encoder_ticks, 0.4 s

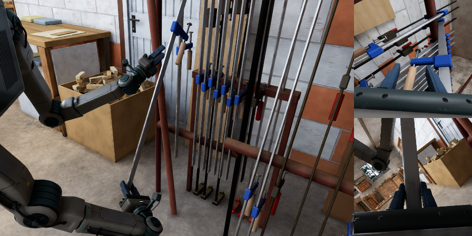R joints 20 -11 36 80 -103 91, 440 86 702, -34 93 15, 76 36 -54, 29. L joints 6 21 110 90 33 -29, 618 434 1129, 73 41 55, -14 -70 71, 51. Torso joints 760. Camera 471 -714 1406, 17 87 -46, 98 -17 3
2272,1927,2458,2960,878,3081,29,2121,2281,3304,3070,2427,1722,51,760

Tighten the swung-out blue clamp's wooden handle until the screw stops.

2270,1928,2460,2963,877,3081,0,2187,2195,3129,2751,2533,2269,51,760
